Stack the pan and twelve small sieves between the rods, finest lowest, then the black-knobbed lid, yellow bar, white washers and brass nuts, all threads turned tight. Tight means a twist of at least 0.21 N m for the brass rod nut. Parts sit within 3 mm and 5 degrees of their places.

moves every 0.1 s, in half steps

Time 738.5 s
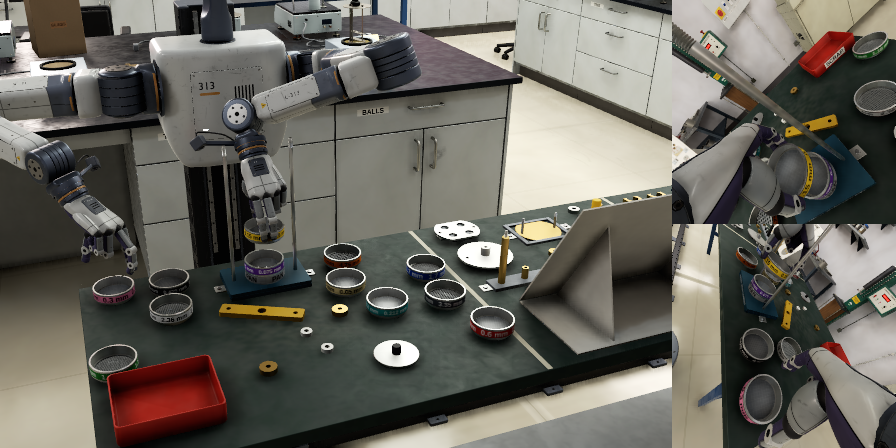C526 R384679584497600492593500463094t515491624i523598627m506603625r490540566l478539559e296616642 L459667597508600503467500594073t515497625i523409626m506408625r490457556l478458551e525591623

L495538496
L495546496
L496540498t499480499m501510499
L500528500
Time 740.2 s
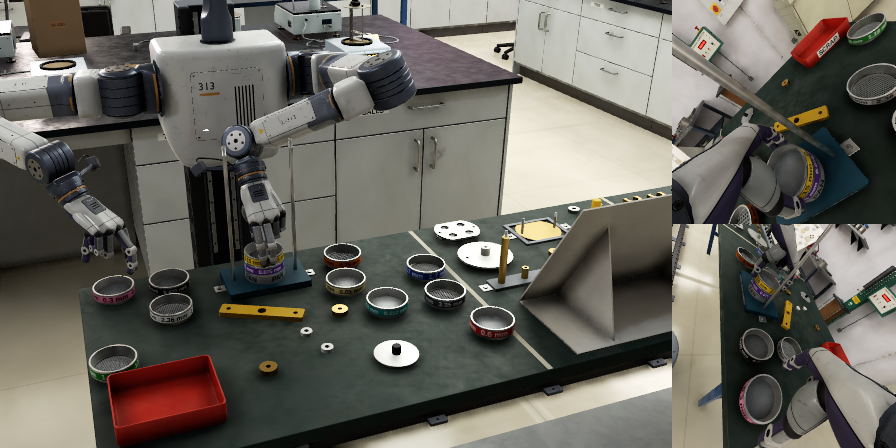C526 R384679584497600492593500463094t515491624i523598627m506603625r490540566l478539559e296616642 L458680596508600503467500594078t514499625i524407626m506406625r490457556l478458551e522599619

Lt500510499i500490500m500491500r500503503l500500503
Li500493500m500493500r500502506l500501504
Lt501505500r500501504l501503506
Lr500500506l501502503
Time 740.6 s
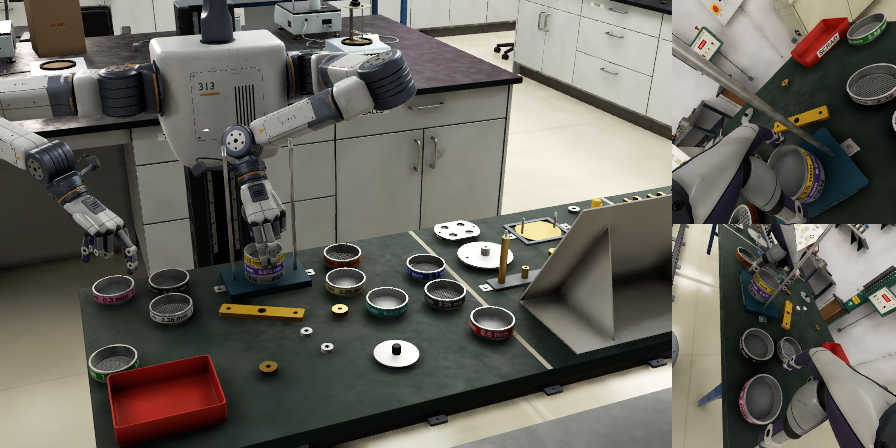C526 R384679584497600492593500463094t515491624i523598627m506603625r490540566l478539559e296616642 L458680596508600503467500594096t514509624i524398626m506398625r490460561l478459555e523599619

Lr500499504l500500502
Ll500500502
Lr500500502
L500494500
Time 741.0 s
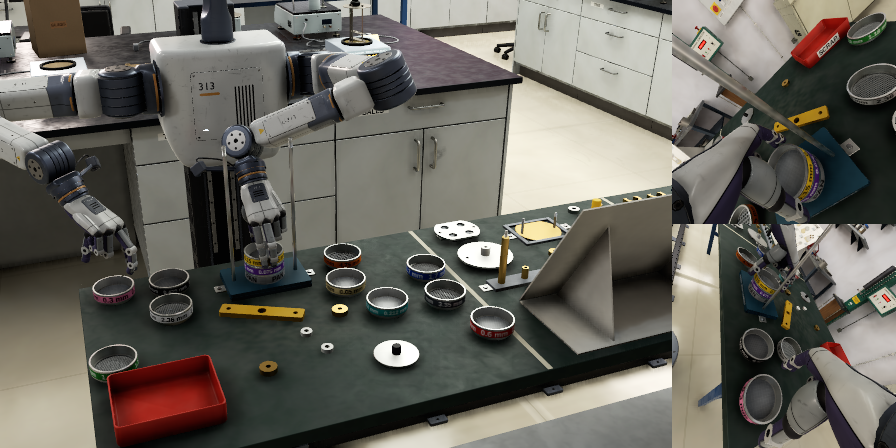C526 R384679584497600492593500463094t515491624i523598627m506603625r490540566l478539559e296616642 L458680596508600503467500594095t515509624i524399626m506398625r490459565l478460558e523599619

L500472500
L500442500l501500501
L500408500e514440522
L500378500e515424532
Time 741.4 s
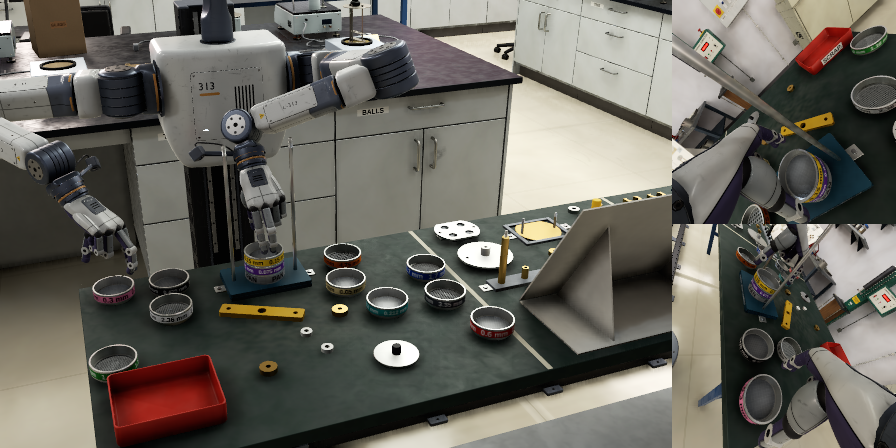C526 R384679584497600492593500463094t515491624i523598627m506603625r490540566l478539559e296616642 L458669596508600503467500594095t515509624i524399626m506398625r490460566l479460559e524592622

L500362500l500501500e518420540
L500360500e515428543
L500370500e511436541
L501388498e507448535
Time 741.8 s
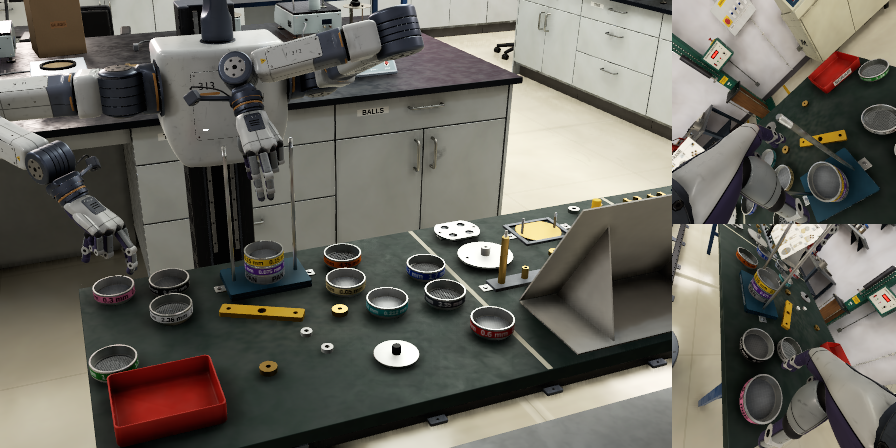C526 R384679584497600492593500463094t515491624i523598627m506603625r490540566l478539559e296616642 L458640596508600502467500594095t515509624i524399626m506398625r490460566l479461559e528577631

L509418491
L519450478
L542482451
L565506427500502500500
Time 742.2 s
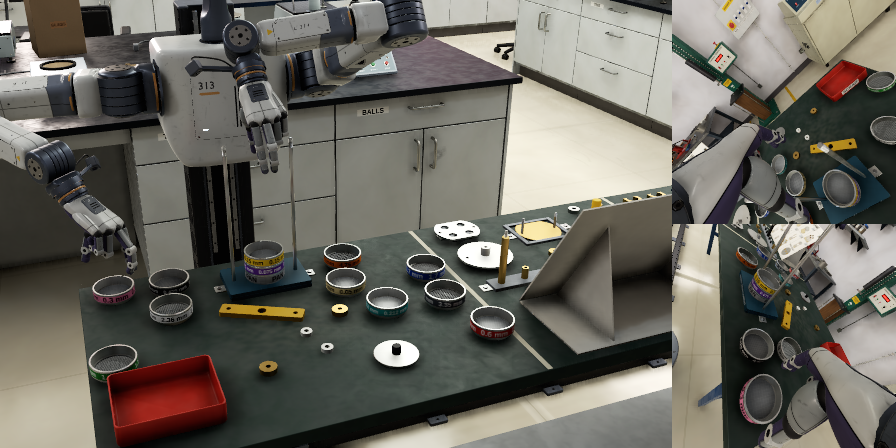C526 R383679585497600492593500463094t515491624i523598627m506603625r490540566l478539559e296616642 L463628591508600503467500594095t515509624i524399626m506398625r490460566l479461559e531573635

L587530418
L603546421e561548525
L614560436e564550533
L619568452e566556539
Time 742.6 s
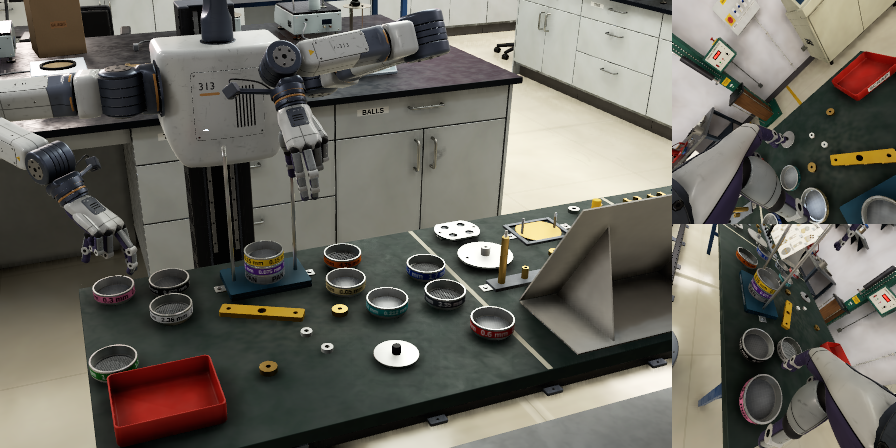C526 R384679584497600492593500463094t515491624i523598627m506603625r490540566l478539559e296616642 L483636575508600503468499595095t515509624i524399626m506398625r490460566l479461559e544583640

L618576469e567558546
L617584479e563554553
L611592487500502500500
L600600491
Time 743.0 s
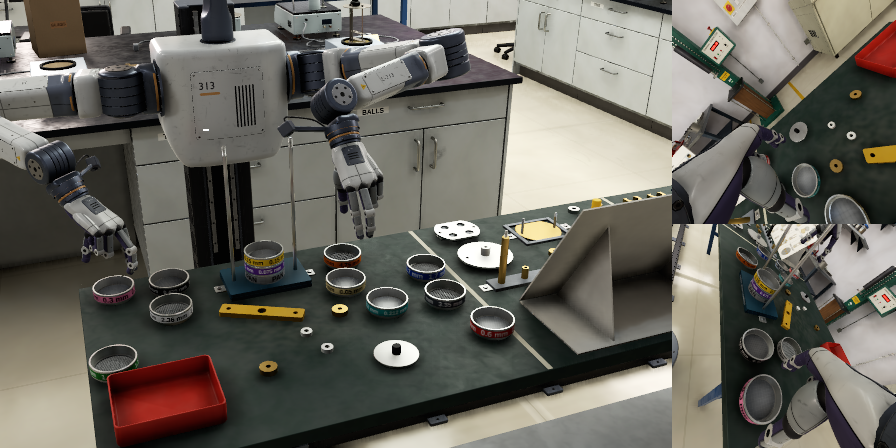C526 R384679584497600492593500463094t515491624i523598627m506603625r490540566l478539559e296616642 L507653570508600503469499595095t515509624i524399626m506398625r490460566l479461559e556595650

L580610492
L556610494e519554516
L530590497e507538504
L512564499
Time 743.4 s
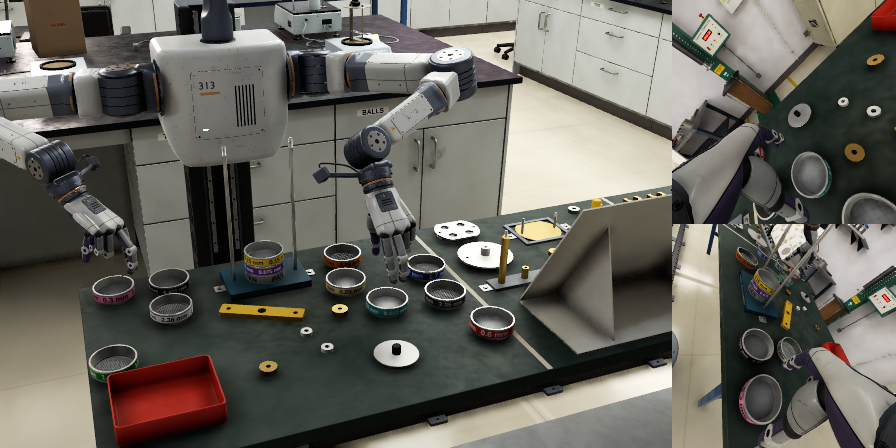C526 R384679584497600492593500463094t515491624i523598627m506603625r490540566l478539559e296616642 L521675569508600504469499595095t515509624i524399626m506398625r490460566l479461559e561606654

L503532499
hold
hold
L498502499
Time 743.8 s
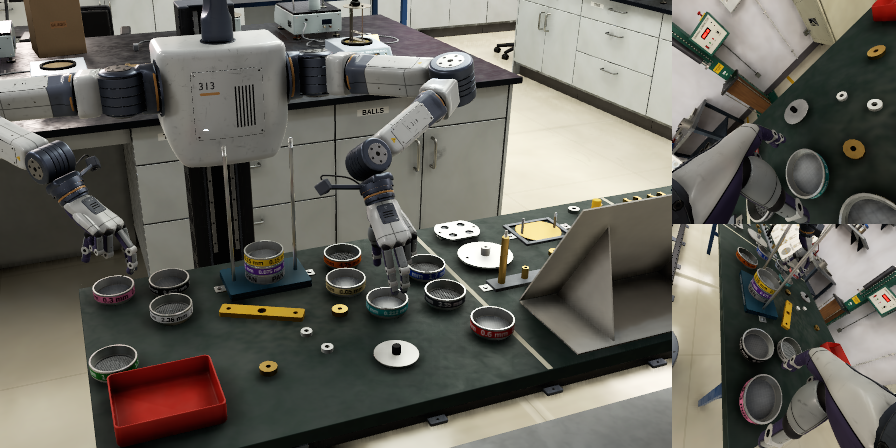C526 R384679584497600492593500463094t515491624i523598627m506603625r490540566l478539559e296616642 L521680569508600503469500595095t515509624i524399626m506398625r490460566l479461559e561608653

L498514499
L496530498
L499546497
L498554499t500493500i500503499m500506500
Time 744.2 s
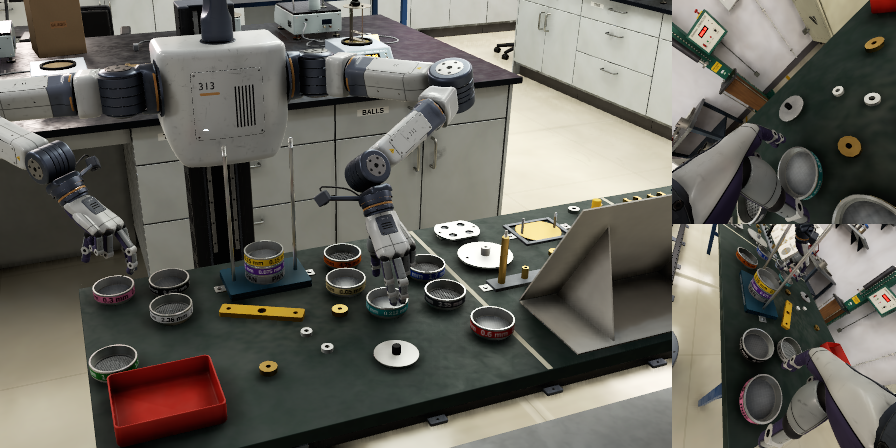C526 R384679584497600492593500463094t515491624i523598627m506603625r490540566l478539559e296616642 L521687568508600503469499595095t515508624i524399626m506398625r490460566l479461559e560611652

L500548500t500488500i500509499m500512500
L500534500i500510499m500511500e496512494
L500518500t500497500i500501500m500502500
Lt500491501i500502501m500503500r500500498l500499499
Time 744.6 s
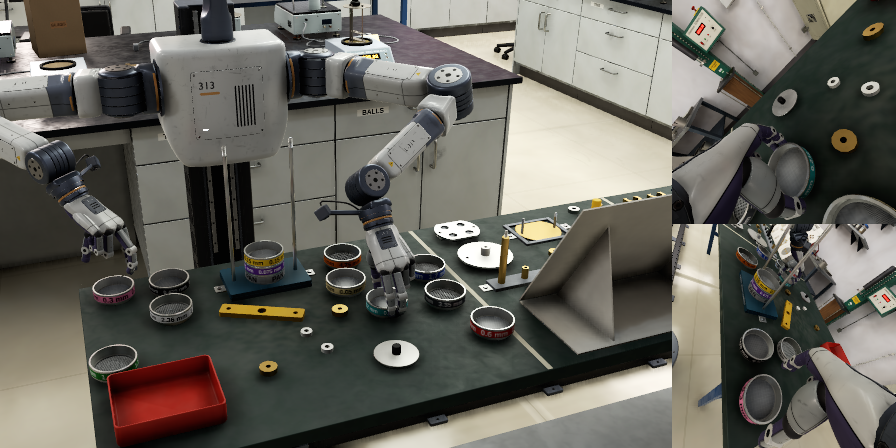C526 R384679584497600492593500463094t515491624i523598627m506603625r490540566l478539559e296616642 L521693568508600503469500595078t515499624i524406625m506407625r490460566l479461559e559615651

Lt501482501i499506501m500507500r500500497l501500497
Lt501479500i499509501m500510499r500500497l501499497
Lt501479499i499511500m500513499r500500497
Li499512501r500500497l501499498
L500496500t501479499r500500497l500500498
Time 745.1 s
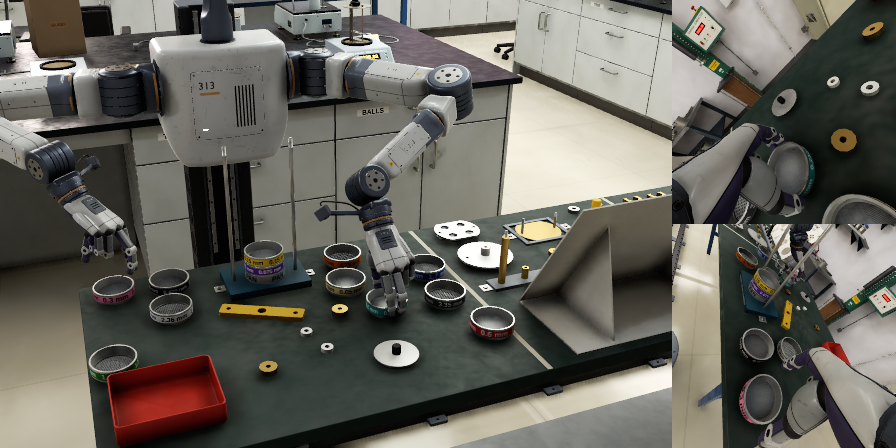C526 R384679584497600492593500463094t515491624i523598627m506603625r490540566l478539559e296616642 L521693568508600503469499595074t515496625i524408626m506408625r490460562l479460556e559615651

L500474500r500500497l500500498
L500446500
L490412502i500510500r500499497l500499498e505458512
L476386504e499440506
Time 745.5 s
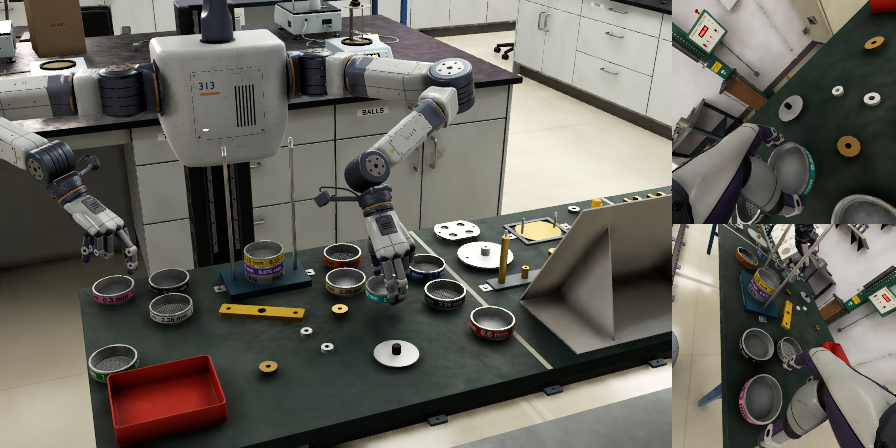C526 R384679584497600492593500463094t515491624i523598627m506603625r490540566l478539559e296616642 L520683569508600503469500595073t516496625i524408626m506408625r490460559l479460553e560610652

L454376504e491438496
L429382508500500500500r500499499l500499498e476442477
L409394509e466442465
L397404510e453442455
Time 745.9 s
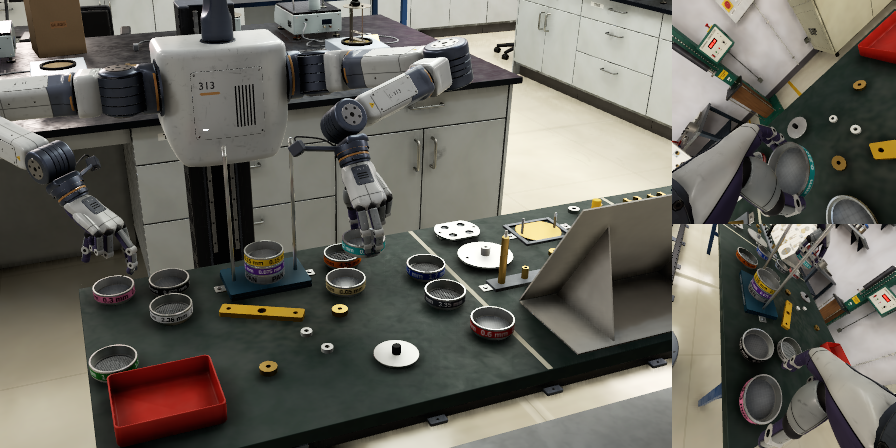C526 R384679584497600492593500463094t515491624i523598627m506603625r490540566l478539559e296616642 L507658570508600502469500595073t516496625i524408626m506408625r490458557l478458551e556597649

L389410513i499510501r499499499
L387414516
L388412523500498500500
L396412531e431436464
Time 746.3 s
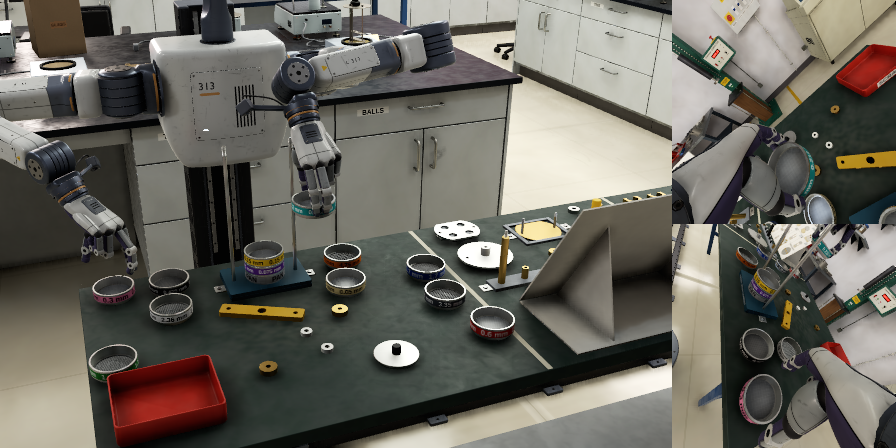C526 R384679584497600492593500463094t515491624i523598627m506603625r490540566l478539559e296616642 L483639574508600502468500595073t516496625i524408626m506408625r490458556l478458551e544586639

L404408542e435432479
L415404552e442434492
L435410564e457442506
L456426567e472450515
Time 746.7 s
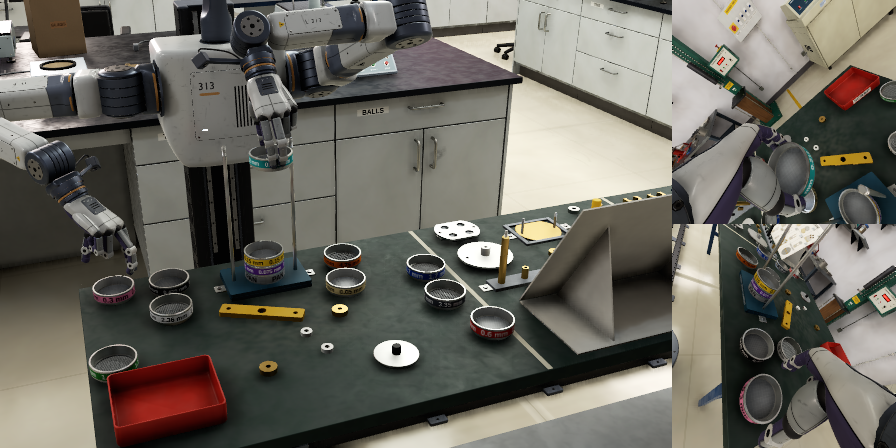C526 R383679584497600492593500463094t515491624i523598627m506603625r490540566l478539559e296616642 L465620584508600502468501595073t516496625i524408626m506408625r490458556l478458551e532572637

L470462561
L478502549502500501500
L485552535
L490592524
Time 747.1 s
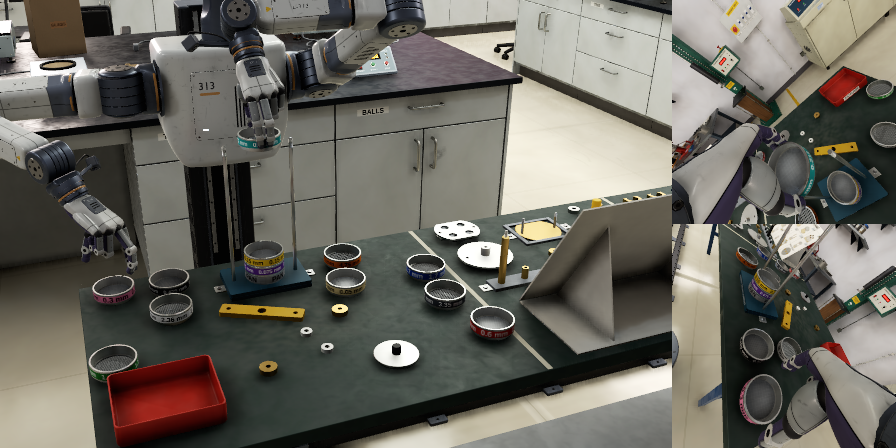C526 R384679585497600492593500463094t515491624i523598627m506603625r490540566l478539559e296616642 L460619595508600502467500595073t516496625i524408626m506408625r490458556l478458551e529569637

L496622513
L498634504e493552461
L500634500e488556461
L500624500e487558463
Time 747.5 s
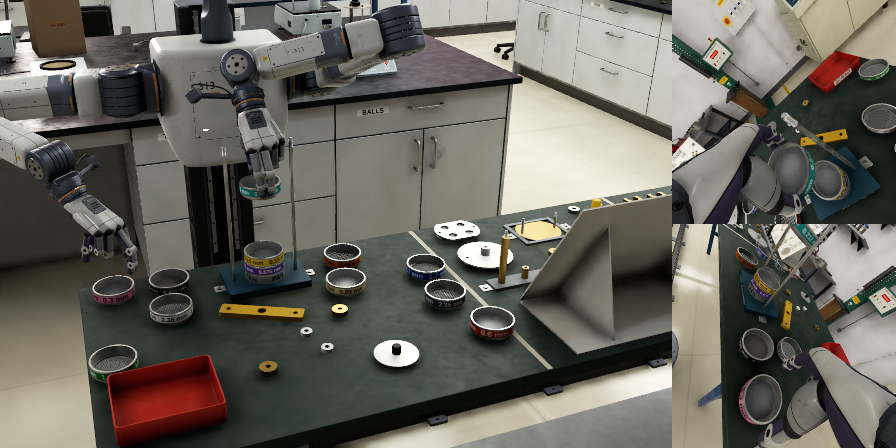C526 R384679584497600492593500463094t515491624i523598627m506603625r490540566l478539559e296616642 L459646597508600503467500595073t516496625i524408626m506408625r490458556l478458551e528579629

L499600502
L499566502
L499534502
hold
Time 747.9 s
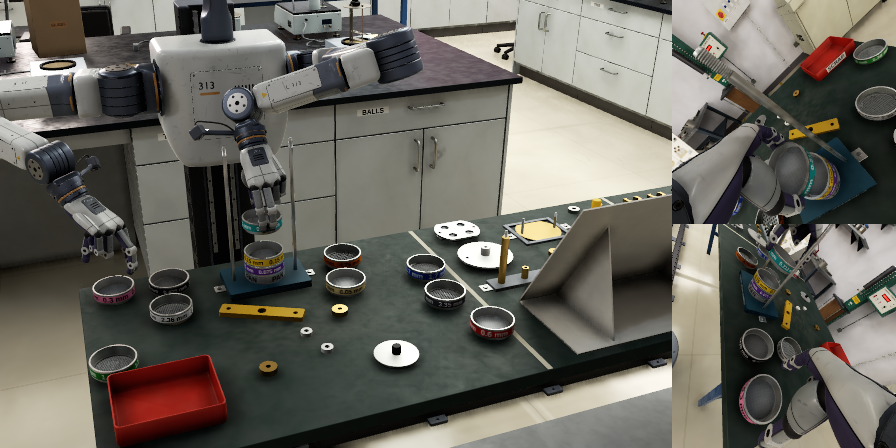C526 R384679584497600492593500463094t515491624i523598627m506603625r490540566l478539559e296615642 L459662597508600503468500595073t516496625i524408626m506408625r490458556l478458551e526588625

L500500500
hold
R500502500 L503502499
R501516498 L501514498
R499534497 L501528498
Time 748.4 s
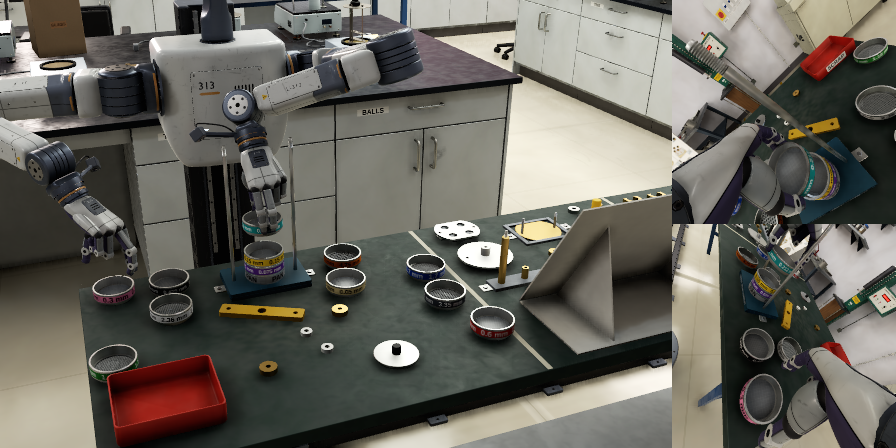C526 R384680584497600492593500463094t515491624i523598627m506603625r490540566l478539559e297615641 L459663597508600503468500595073t516496625i524408626m506408625r490458556l478458551e527589624

R499548497 L499542497
R498554499t500508501i501501499m500494500 L498546499
R500546500t500513501i501495499m500488500 L500536500e487516491
R499534502t500506500m500489500 L500522500
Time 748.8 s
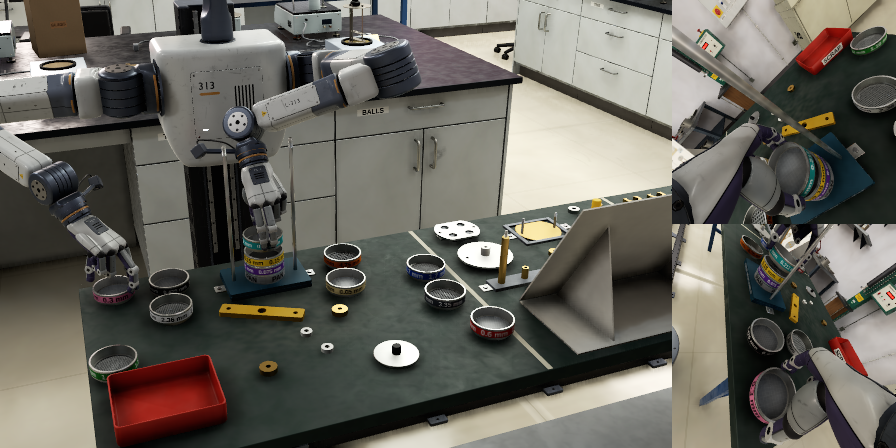C526 R384691584497600492593500463082t515499625i524596627m506596625r490540566l478539559e298616638 L459672597508600503468500595073t516496625i524408626m506408625r490458556l478458551e525594622

R499518502t500503500i500496498m500495500 L500514500
Rt500502500i500506499m500499500 L500514500
Rt500512501i499502501m500496500r500501498l501500498 L500512500
Rt501521501i499496502m500492500r500500497 L500510500
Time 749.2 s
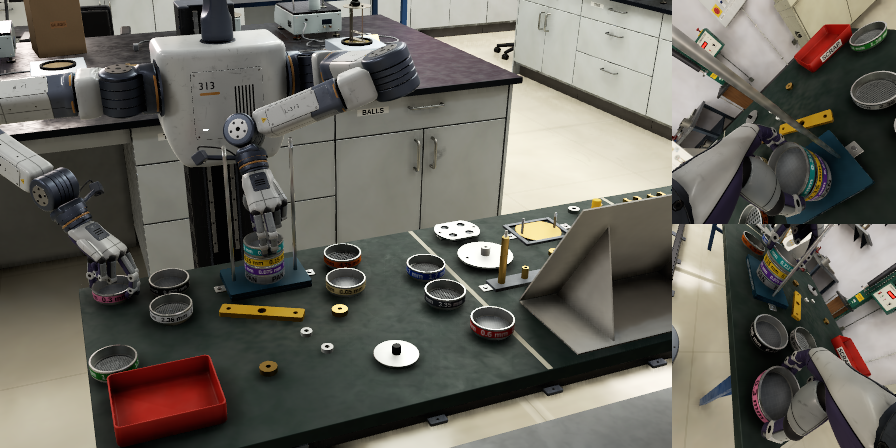C526 R383693584497600492593500463078t515502625i524597626m506592625r490540566l479539559e298616637 L459675597508600503468500595073t516496625i524408626m506408625r490458556l478458551e525595621

Rt501522500i499491502m500490499r500500497l501500497 L500506500
Ri500492501m500487499r500500497
Rt500519499r500500497l501500498
Rr500500497l500500498
Rr500500497l500500498 Lt500484500i499508501m500509500
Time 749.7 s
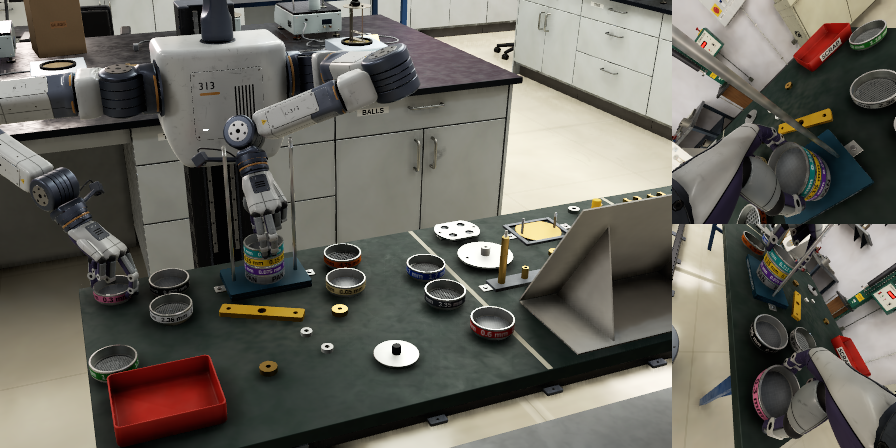C526 R383693584497600492593500463074t515505625i524594627m506592625r490540560l479539555e298616637 L459675597508600503468500595074t516496625i524408626m506408625r490458556l478458551e525596621

Lt500495500i500503500m500503500
Rr500501497l500501498 Lt500501500i500499500m500499500
Lt500503500i500497500m500497500
Lt500504500i500495500m500495500
Rr500501499l500501498 Lt500510500i500492500m500491500r500500503l500502504
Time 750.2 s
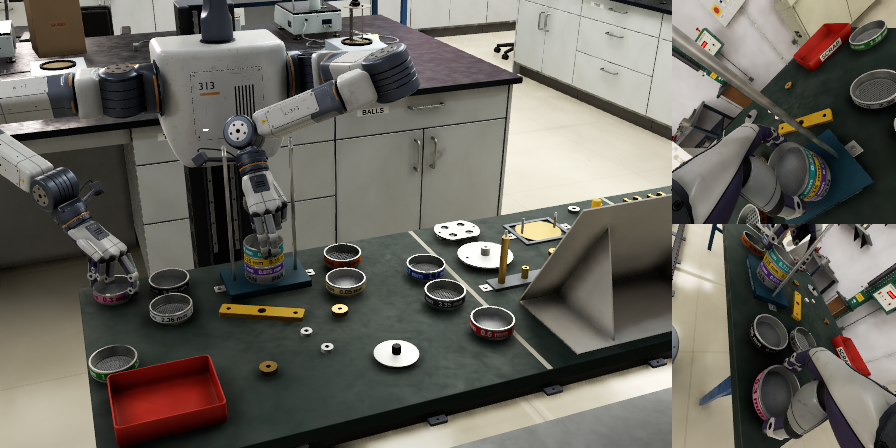C526 R383693584497600492593500463074t515505625i524594627m506592625r490541557l478540552e298616637 L459675597508600503468500595083t515501625i524403626m506403625r490458556l478458551e525596621

Lr500501504l500501503
Lm500496500r500502507l501502506
Rr499501499 Lr500500504l501501503
Lr500500504
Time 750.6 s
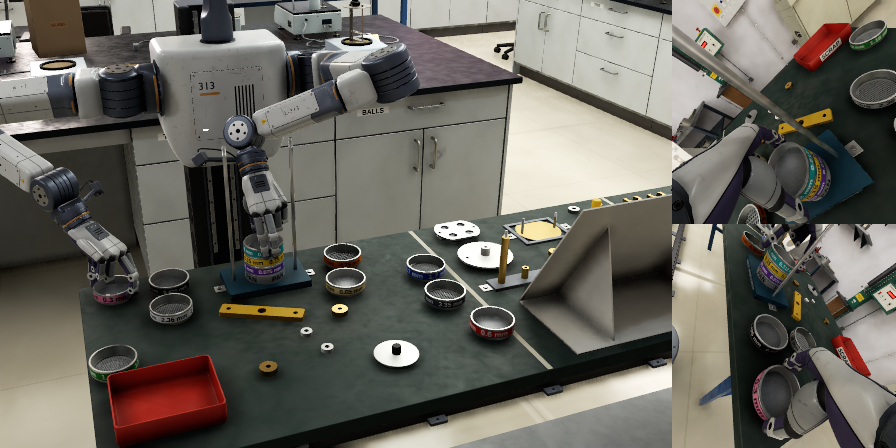C526 R383693584497600492593500463074t515505625i524594627m506592625r490542556l478541551e298616637 L459675597508600503468500595096t515509624i524399626m506398625r490459563l479461556e525596621

R500496500 L500496500l500500502
R500476500 L500476500r500500502
R503448499 L500450500r500500502
R510416498500502500500 L502416501l501500502
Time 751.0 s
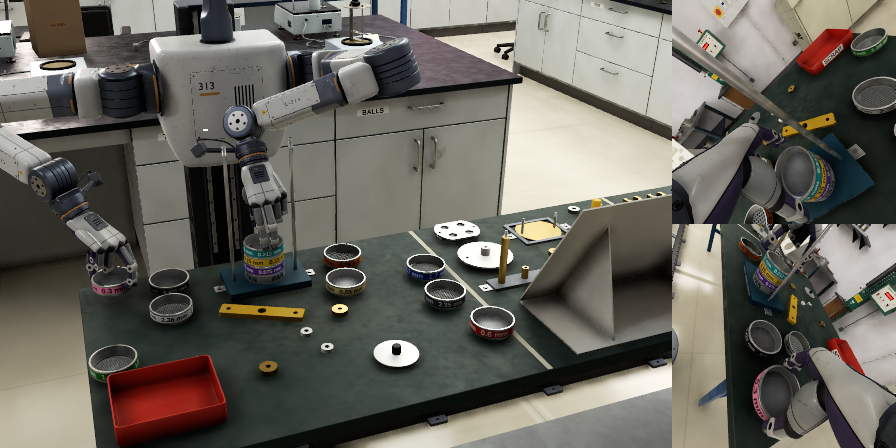C526 R384686584497600492593500462074t515505625i524594627m506592625r490542556l478541551e297615639 L459668597508600503468500595096t515509624i524399626m506398625r490459565l478461558e525593622

R521390494500506500500 L502390501r500501501e509434531
R536376491500510500500 L500372500e510424538
R549376486500514500500 L498370499e509430540
R560378482502516501500 L501386498
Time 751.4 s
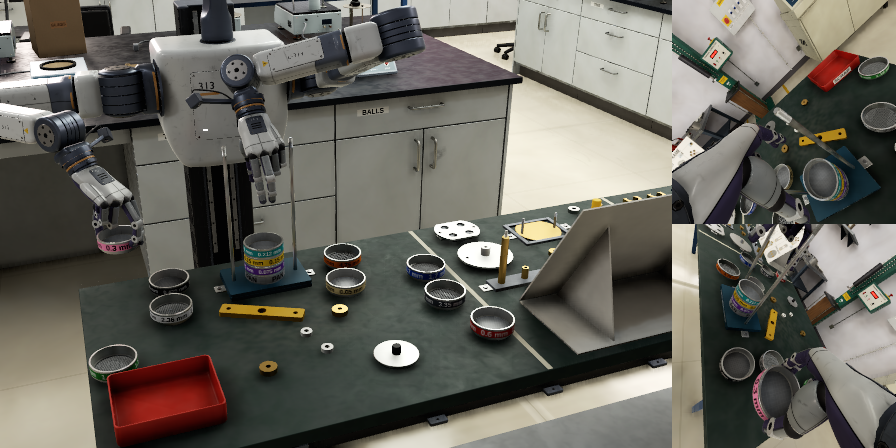C526 R392660582496600492589500455074t515505625i524594627m506592625r490542556l478541551e298615635 L459642597508600502468500595096t515509624i524399626m506398625r490460566l479461560e528579630

R567378482503518499500 L504404497
R571382481501520498500 L512432488
R573384482500520500500e561444398 L523454471
R577386484500522500500 L542478445
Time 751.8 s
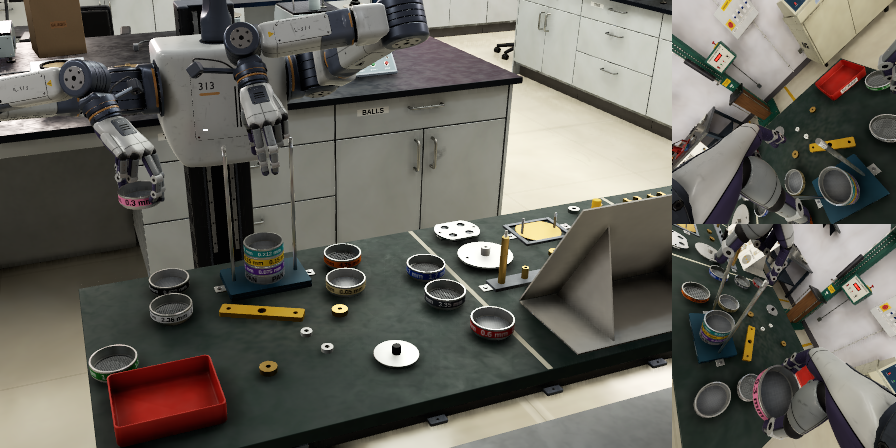C526 R406635578495600493582500443074t515505625i524594627m506592625r490542556l478541551e308608615 L462628593508600503468500595096t515509624i524399626m506398625r490460566l479461560e531573635

R584388488500524500500 L565494423
R590398497500526500500 L584514419e548532519
R598404508500530500500 L599526421e554534526
R606420525500534500500 L610538434
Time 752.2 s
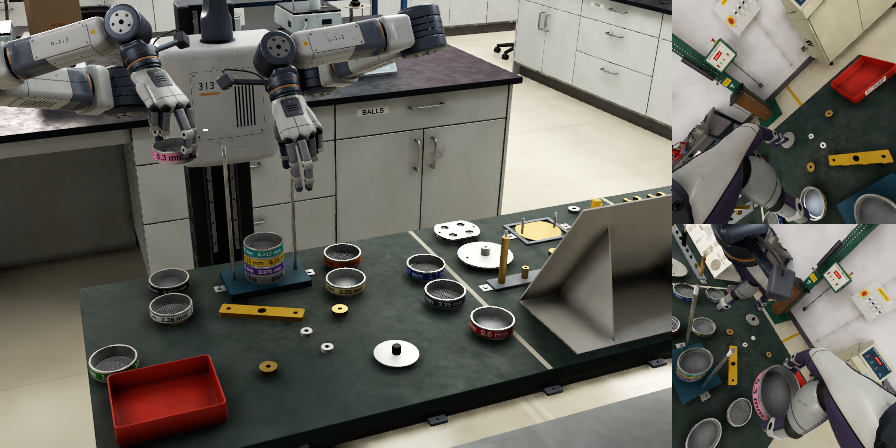C526 R426614578494600494569500427074t515505625i524594627m506592625r490542556l478541551e328590597 L480632576508600504468499595096t515509624i524399626m506398625r490460566l479461560e540579639

R611434541500538500500e634396459 L617546444498502499500
R613460555500540500500e643400476 L621552452
R612486566500540500500e647412490 L621554457
R598516564500536500500e637438498 L620556463
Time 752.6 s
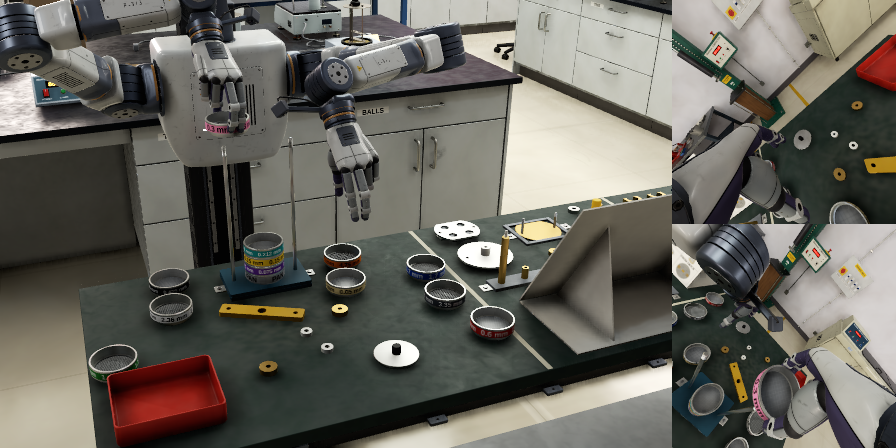C526 R449608590492600496545500411074t515505625i524594627m506592625r490542556l478541551e357570591 L506642566508600503469499595096t515509624i524399626m506398625r490460566l479461560e552589646

R581540553500530500500e620460501 L620556463
R554572535500520500500e586492493 L620558465
R531598519501512498500e559518484 L620558468
R512620508e539538475 L620560469
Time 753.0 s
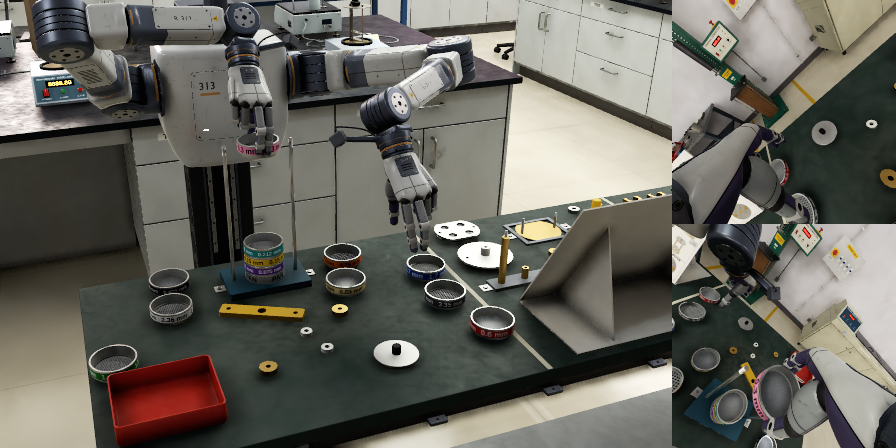C526 R459624597492600497533500406074t515505625i524594627m506592625r490542556l478541551e377567589 L531654559508600503469500595096t515509624i524399626m506398625r490460566l479461560e559598653

R504630502e533550469 L618562469
R500630500e531558468 L618564469
R500620500e531556473 L614566471
R499594502e527544482 L609568473
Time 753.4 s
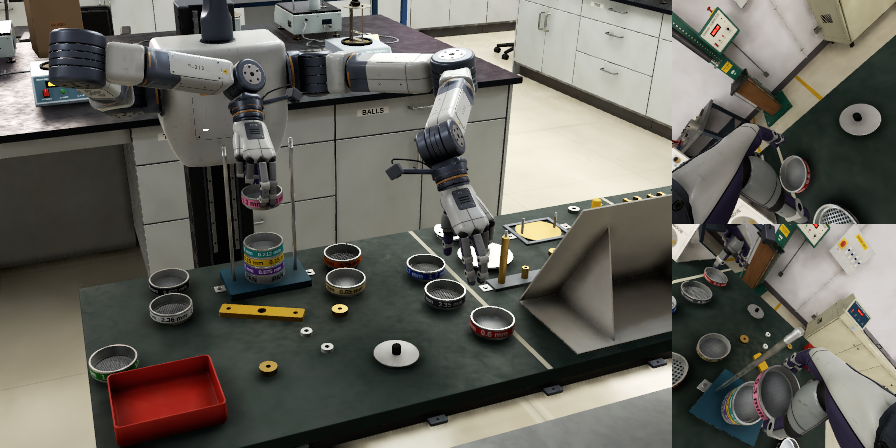C526 R459651597492600498533500406074t515505625i524594627m506592625r490542556l478541551e384578583 L556668553508600503469499595096t515509624i524399626m506398625r490460566l479461560e561606655

R499564502 L594568477
R499532502 L566560483
R498510499 L535548488
L512526495
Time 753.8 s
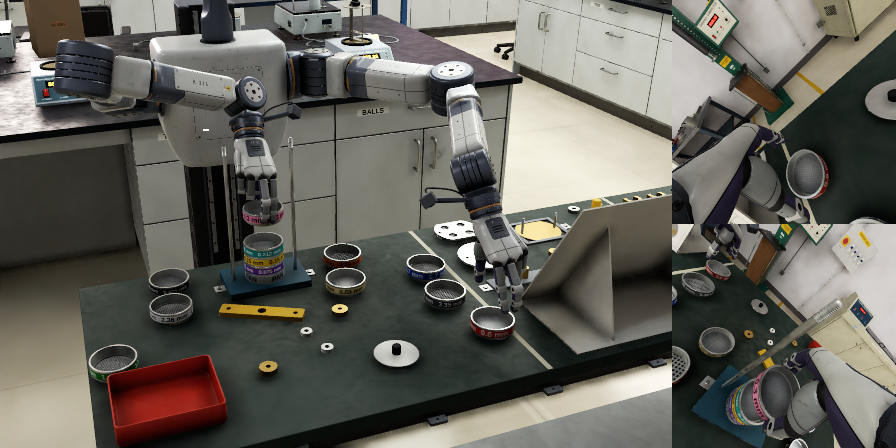C526 R459657597492600498533500406074t515505625i524594627m506592625r490542556l478541551e387582581 L568679550508600503468500595096t515509624i524399626m506398625r490460566l479461560e560613653

Ri499494500r500501499 L501508498
hold
L500500500
R500502500
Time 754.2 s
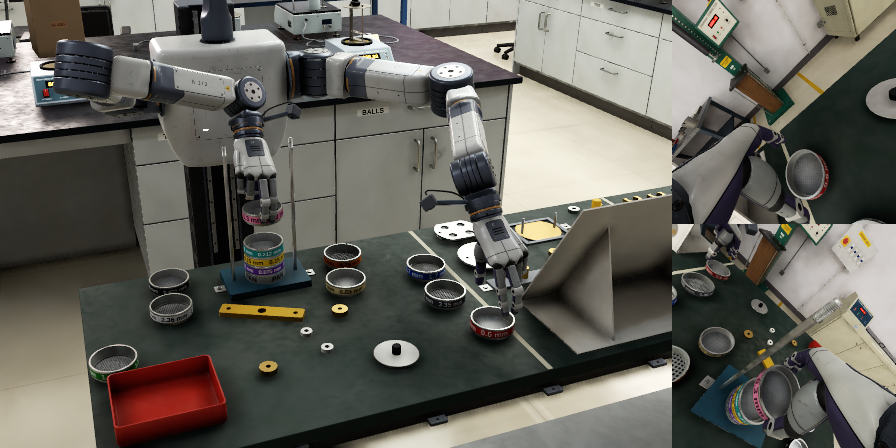C526 R459657597492600498533500406073t515505625i523594626m506592625r490543556l478541551e386583581 L568679549508600503468500595096t515509624i524399626m506398625r490460566l479461560e560614652

R500514500
R497530501
R497542501
R497546501
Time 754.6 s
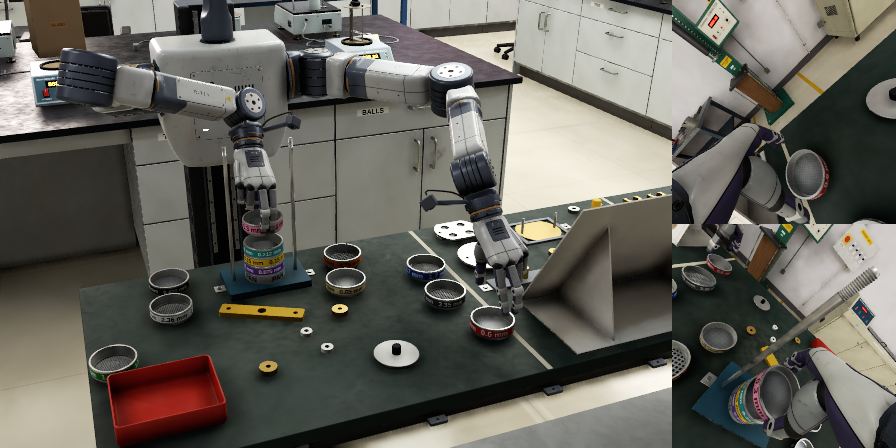C526 R459663597492600498533500406073t515505625i523594626m506592625r490543556l478541551e388586580 L568679549508600503468500595096t515509624i524399626m506398625r490460566l479461560e560614652

R497536501
R499524502
R500516500
R500514500
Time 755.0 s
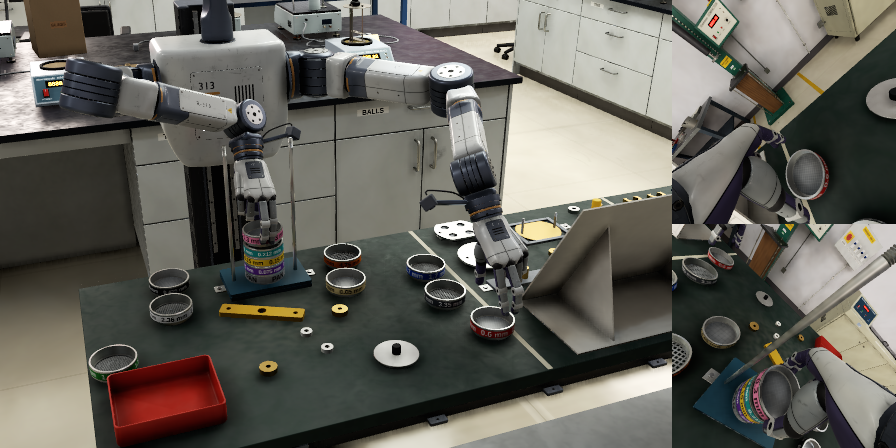C526 R459669597492600498533500406073t515505625i523594626m506592625r490543556l478541551e389590579 L568679549508600503468500595096t515509624i524399626m506398625r490460566l479461560e560614652

R501512498
R503510499
R500506500
R500502500
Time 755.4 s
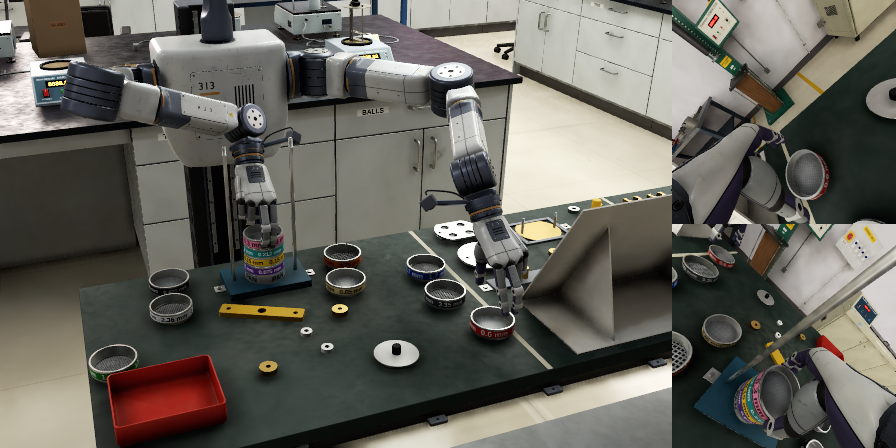C526 R459670597492600497533500406073t515505625i523594626m506592625r490543556l478541551e390591579 L568679549508600503468500595096t515509624i524399626m506398625r490460566l479461560e560614652

hold
R500500500
Rt500514500i499495501m501490500
Rt500505500i500498500m500497500
Rt500499500i500501500m500501500
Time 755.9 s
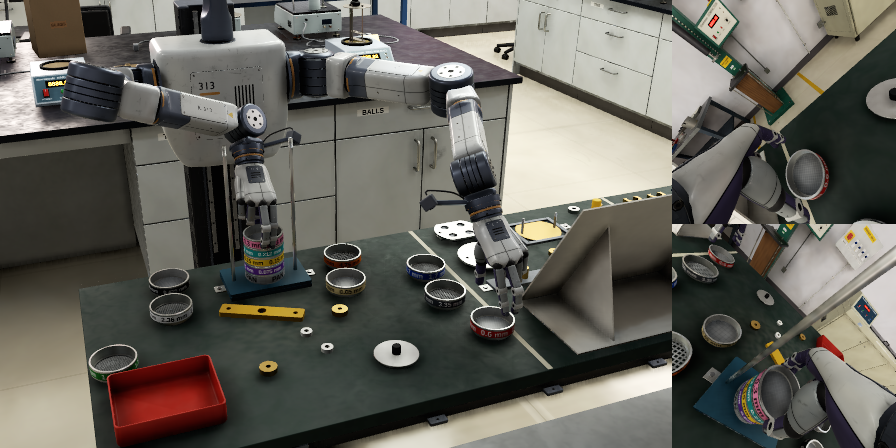C526 R459670597492600497533500406074t515504625i523594626m506593626r490543556l478541551e390591579 L568679549508600503468500595096t515509624i524399626m506398625r490460566l479461560e560614652

Rt500497500i500503500m500503500
Rt500495500i500504500m500505500
Rt500490499i500507499m500509500r500498504l500500503
Ri500504500m500507500r500499503l500499503
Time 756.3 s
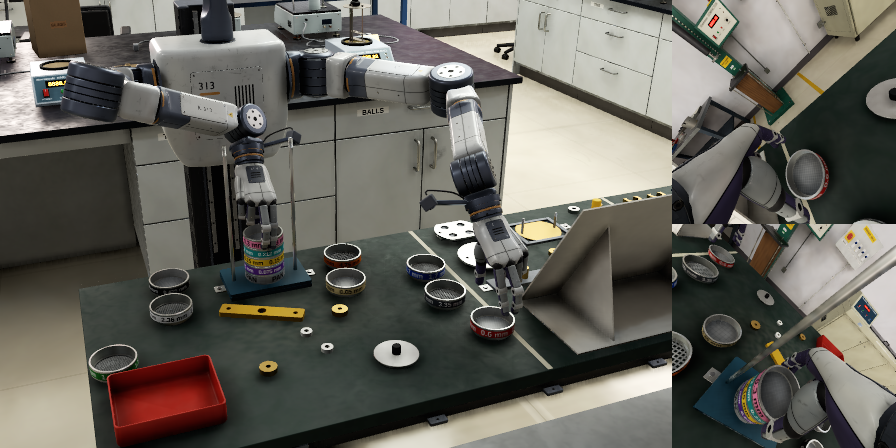C526 R459670597492600497533500406086t515498625i523599626m506599626r490542556l478541551e390591579 L568679549508600503468500595096t515509624i524399626m506398625r490460566l479461560e560614652

Rr500498507l501498506
Rr500499504l500499503
Rt500499500i500501500l500500502
R500496500r500500502l500500502e503490504
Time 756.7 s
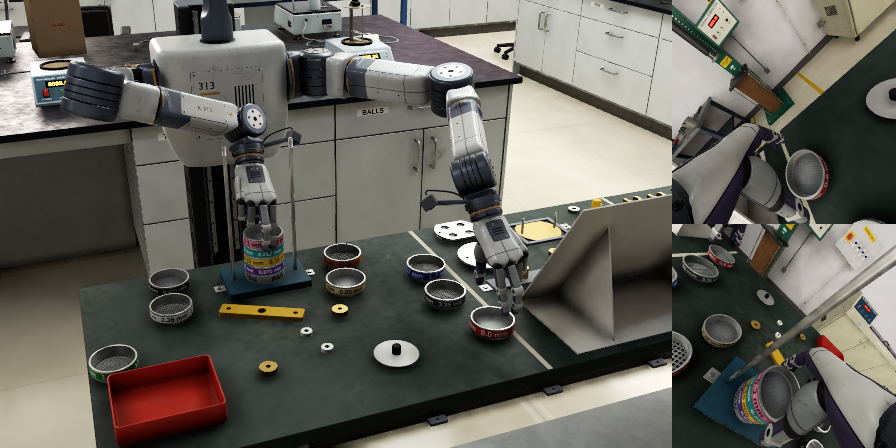C526 R459670597492600497533500406094t515492624i523600626m506603626r490540562l478540556e390591579 L568679549508600503468500595096t515509624i524399626m506398625r490460566l479461560e560614652

R500476500
R500448500r500500502
R500412500r500500502l501500501
R500384500r500500502l501500501e468434524
